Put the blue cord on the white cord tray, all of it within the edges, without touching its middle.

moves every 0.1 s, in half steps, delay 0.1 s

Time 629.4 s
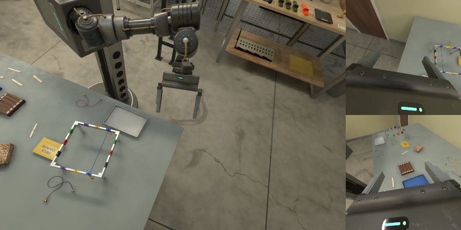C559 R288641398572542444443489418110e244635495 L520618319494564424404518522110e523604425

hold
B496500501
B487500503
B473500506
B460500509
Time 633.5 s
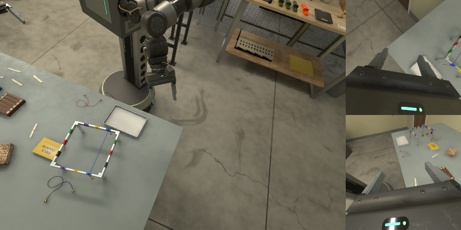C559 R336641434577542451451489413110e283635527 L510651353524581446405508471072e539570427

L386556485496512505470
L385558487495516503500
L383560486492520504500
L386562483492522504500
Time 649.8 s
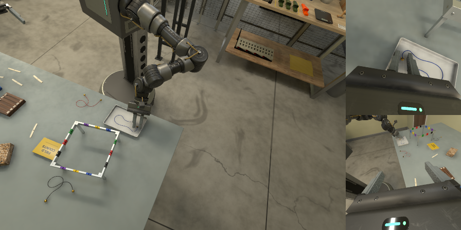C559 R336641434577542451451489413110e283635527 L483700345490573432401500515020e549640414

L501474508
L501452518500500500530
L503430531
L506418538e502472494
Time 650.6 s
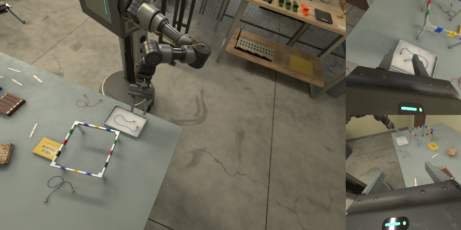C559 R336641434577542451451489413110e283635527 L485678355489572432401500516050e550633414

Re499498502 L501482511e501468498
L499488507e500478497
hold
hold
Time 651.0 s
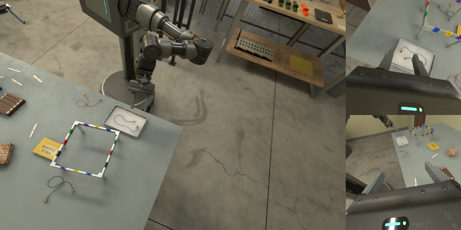C559 R336641434577542451451489413110e283635527 L485675357490573432401500515050e551626414

hold
hold
hold
hold
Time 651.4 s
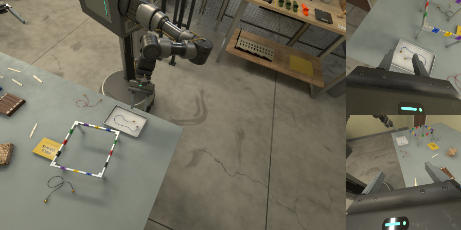C559 R336641434577542451451489413110e283635527 L485675357490573432401500515050e550626413

hold
hold
hold
hold
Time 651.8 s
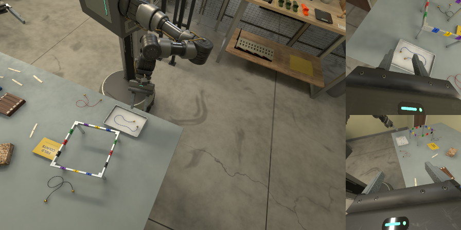C559 R336641434577542451451489413110e283635527 L485675357490573432401500515050e550626413

hold
hold
hold
hold
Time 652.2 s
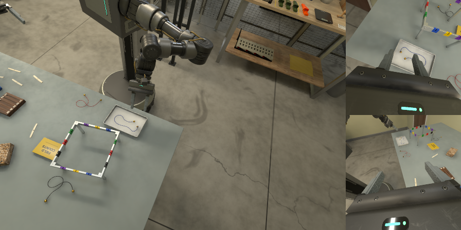C559 R336641434577542451451489413110e283635527 L485675357490573432401500515050e550626413

hold
hold
hold
hold
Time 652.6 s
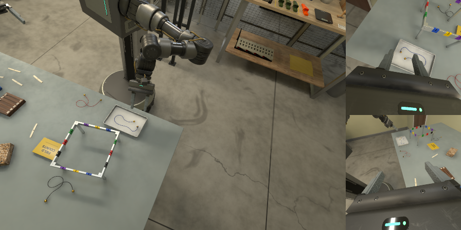C559 R336641434577542451451489413110e283635527 L485675357490573432401500515050e550626413

hold
hold
hold
hold
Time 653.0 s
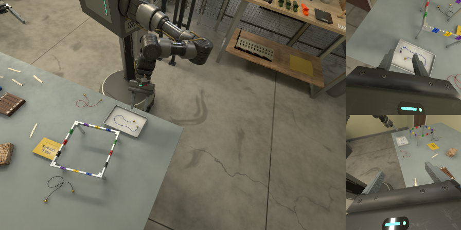C559 R336641434577542451451489413110e283635527 L485675357490573432401500515050e550626413

done
